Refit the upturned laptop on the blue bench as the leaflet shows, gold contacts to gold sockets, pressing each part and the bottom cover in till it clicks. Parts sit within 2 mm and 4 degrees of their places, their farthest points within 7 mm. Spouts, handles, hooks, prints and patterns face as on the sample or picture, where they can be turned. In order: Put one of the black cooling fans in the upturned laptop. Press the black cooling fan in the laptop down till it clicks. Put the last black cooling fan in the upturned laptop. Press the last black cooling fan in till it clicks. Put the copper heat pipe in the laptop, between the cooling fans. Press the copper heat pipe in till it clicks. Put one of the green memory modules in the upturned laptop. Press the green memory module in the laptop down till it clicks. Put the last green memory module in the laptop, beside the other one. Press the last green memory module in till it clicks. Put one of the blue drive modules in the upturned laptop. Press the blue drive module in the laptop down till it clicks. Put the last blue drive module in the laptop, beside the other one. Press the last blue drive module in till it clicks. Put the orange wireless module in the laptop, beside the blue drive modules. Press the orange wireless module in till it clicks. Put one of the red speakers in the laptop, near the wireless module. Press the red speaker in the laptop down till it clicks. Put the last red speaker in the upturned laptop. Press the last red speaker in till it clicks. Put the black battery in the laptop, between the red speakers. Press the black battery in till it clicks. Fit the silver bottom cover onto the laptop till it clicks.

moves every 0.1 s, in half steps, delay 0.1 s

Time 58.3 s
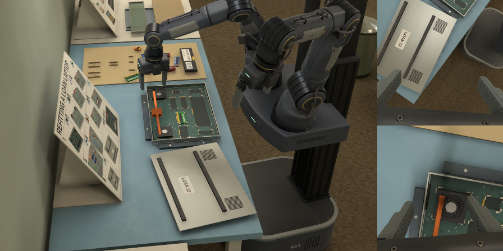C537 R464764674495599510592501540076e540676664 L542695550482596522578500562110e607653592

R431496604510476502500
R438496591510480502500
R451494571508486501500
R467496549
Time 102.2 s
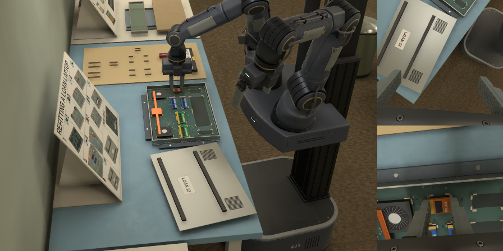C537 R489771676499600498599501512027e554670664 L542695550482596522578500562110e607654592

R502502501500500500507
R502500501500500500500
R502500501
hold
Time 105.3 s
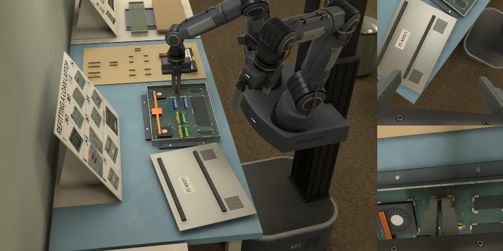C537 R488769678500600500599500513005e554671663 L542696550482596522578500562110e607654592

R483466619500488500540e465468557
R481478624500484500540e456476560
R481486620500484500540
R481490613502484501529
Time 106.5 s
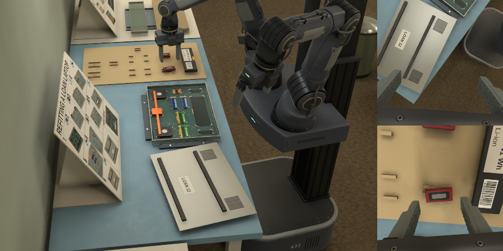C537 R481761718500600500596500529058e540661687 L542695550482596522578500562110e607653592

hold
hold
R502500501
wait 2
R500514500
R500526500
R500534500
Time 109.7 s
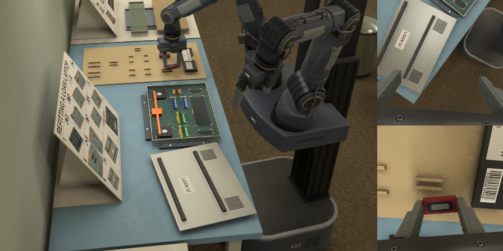C537 R485766711500600500596500527046e542662682 L542695550482596522578500562110e607653592

R575498388500516500500
R572500395500516500500
R567504402500514500500
R552510426498510499500
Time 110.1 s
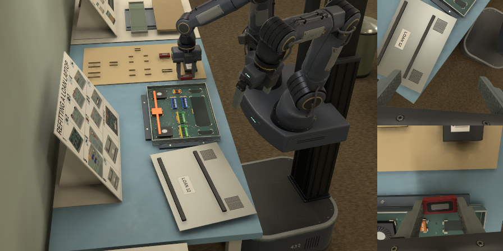C537 R500765689499600501599501517046e563663670 L542695550482596522578500562110e607653592

R532512455498506499500e535516478
R515510480498504499500
hold
hold
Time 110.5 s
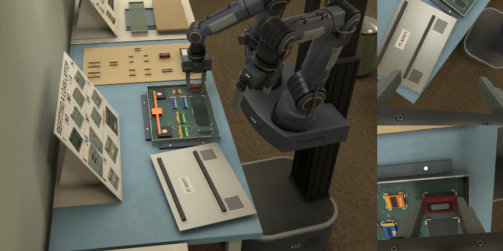C537 R508768677500600501599500512046e572666665 L542695550482596522578500562110e607653592

hold
hold
hold
R500498504
hold
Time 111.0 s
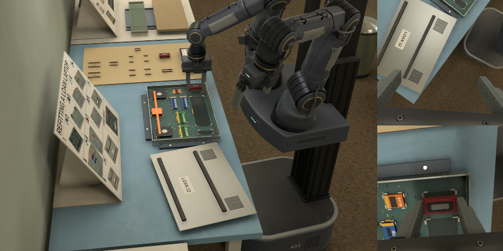C537 R508768677500600500599500511046e572666665 L542695550482596522578500562110e607653592

hold
hold
R501506503
R501514503
R501518503498498499500
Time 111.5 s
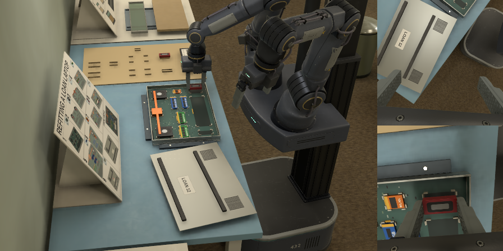C537 R507769677500600500599500511046e571667665 L542695550482596522578500562110e607653592

R501514503
R501508503
R501504503499500502510
R502502501499500502507
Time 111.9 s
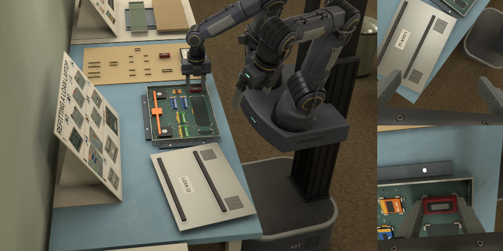C537 R507771677500600500599500512046e569667665 L542695550482596522578500562110e607653592

hold
hold
R501498503
R501488503
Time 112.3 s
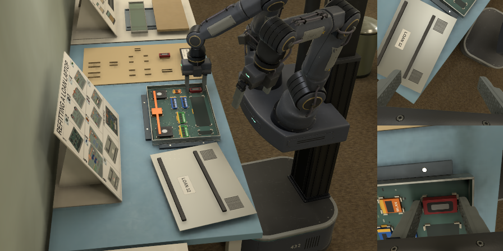C537 R507772677500600499599501512053e569667665 L542695550482596522578500562110e607653592

R501480503
R501480503
R501486503500500500471
hold
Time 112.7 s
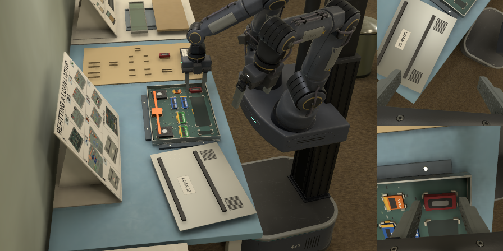C537 R507768677499600499599501512053e571666666 L542695550482596522578500562110e607653592

R501498503
R501502503
R501506503
R501508503
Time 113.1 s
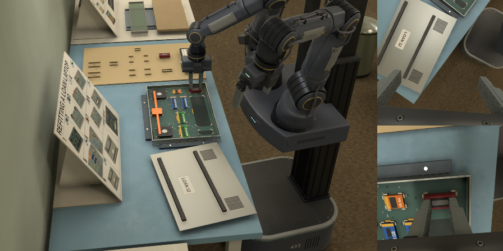C537 R507769677500600499599500512024e571666666 L542695550482596522578500562110e607653592

R501508503
R501508503
R501506503
hold
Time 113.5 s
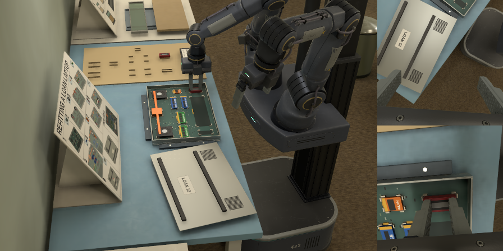C537 R507770677500600500599500512024e570666666 L542695550482596522578500562110e607653592

hold
R501508503
R501514503
R501520503
R501524503
R501526503
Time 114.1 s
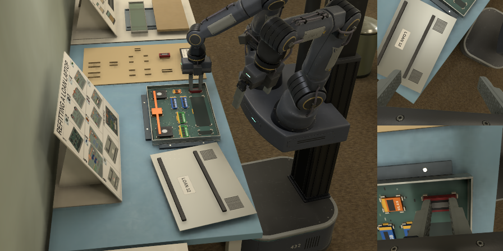C537 R507770677499600499599501512024e570666666 L543695550482596522578500562110e607653592

R501528503
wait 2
R500504504
R497482512501500498508
R482468544500490500500
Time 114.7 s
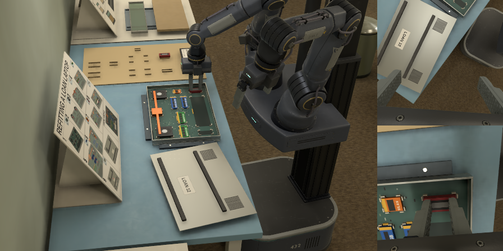C537 R507770677500600499599500512024e570666666 L542696550482596522578500562110e607654592

R465464579500476500500e461470542
R454476605500454500500e435464562
R451488607500434500500
R450492609499422502500
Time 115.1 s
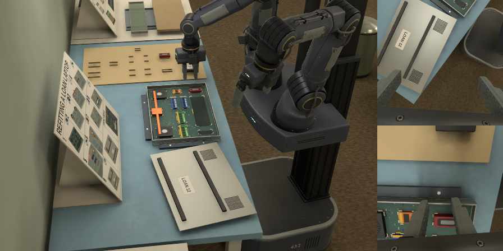C537 R501765691500600500596500529032e562661674 L542695550482596522578500562110e607653592

R451492607501418503500
R453492608502418501500
R452494610502418501500
R450494611500416500500e449500591
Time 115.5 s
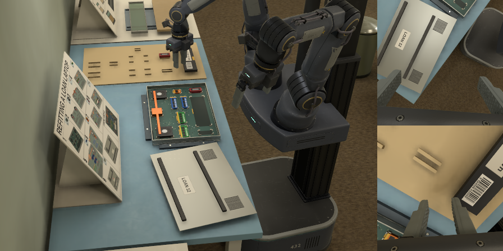C537 R489763717500600500558500581032e545654701 L542695550482596522578500562110e607653592

R451492607500418500500e454506580
R456492601500424500500e458510569
R462494591501432503500e465512559
R472496567501454503500
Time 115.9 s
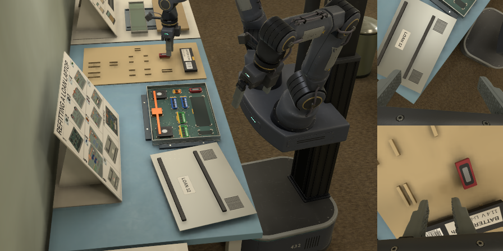C537 R480762736501600499511500599032e538656714 L542695550482596522578500562110e607653592

R482498544500474500500
R491498522500490500500
hold
hold
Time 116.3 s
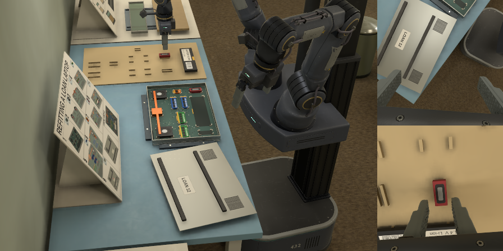C537 R475761746500600499487501599032e534658720 L542695550482596522578500562110e607653592

R502500501
R502502501
R500514500
R500526500
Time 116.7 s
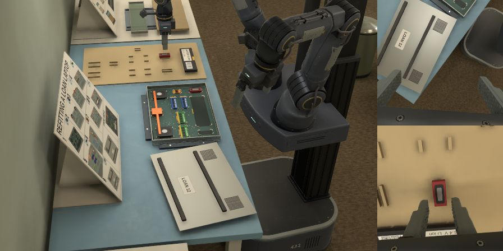C537 R475761747500600500488500599032e534658720 L542695550482596522578500562110e607653592

R500532500
R500534500
R500530500
R502526501
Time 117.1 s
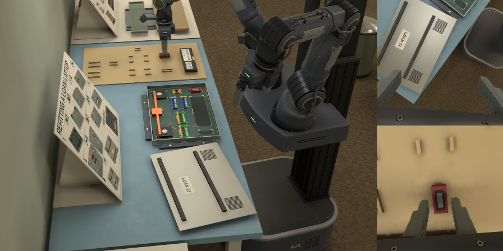C537 R475768746500600500488500599032e530660719 L542695550482596522578500562110e607653592

R502514501
R502508501
hold
hold
